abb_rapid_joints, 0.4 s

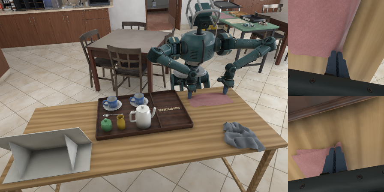R joints 106 37 -126 129 -96 61 -2, 324 -139 17, 0 1 -100, -100 -1 0, 3. L joints 108 39 -127 130 -96 61 -1, 320 145 20, -1 -1 -100, -100 -1 1, 2. Torso joints 353. Base. Camera 1500 -610 863, -83 9 -56, 13 99 -4
T_ROB_R: MoveAbsJ [106.5,37.3,-126.4,128.9,-96.2,60.7,-1.6], vmax, fine, tool0;
T_ROB_R: g_MoveTo 3.1;
T_ROB_L: MoveAbsJ [107.7,38.6,-127.3,130.0,-95.6,60.6,-1.0], vmax, fine, tool0;
T_ROB_L: g_MoveTo 2.3;
Set_torso [353.2];
Set_base [0.0,0.0,0.0];

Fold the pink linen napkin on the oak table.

T_ROB_R: MoveAbsJ [106.3,36.8,-126.7,129.4,-97.2,61.1,-0.3], vmax, fine, tool0;
T_ROB_R: g_MoveTo 10.1;
T_ROB_L: MoveAbsJ [107.6,38.6,-127.6,130.9,-96.3,60.8,0.0], vmax, fine, tool0;
T_ROB_L: g_MoveTo 10.3;
Set_base [0.0,-0.2,0.0];
